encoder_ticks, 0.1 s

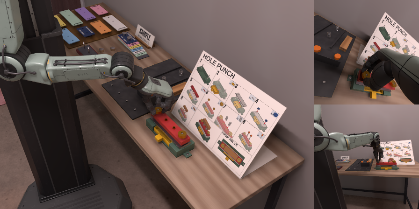R joints -66 -13 108 13 -60 -21, 186 385 74, -1 0 -100, 9 100 0, 15, tips 10 39 147, 32 69 149, 9 76 150, -13 50 69. Torso joints 815. Base. Camera 1074 6 921, -70 30 -65, 39 92 0
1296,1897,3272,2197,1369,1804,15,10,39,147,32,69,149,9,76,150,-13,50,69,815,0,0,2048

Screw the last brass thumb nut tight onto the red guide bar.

1261,1885,3282,2109,1395,1944,0,29,75,131,28,55,143,7,56,140,-14,52,68,815,0,0,2048
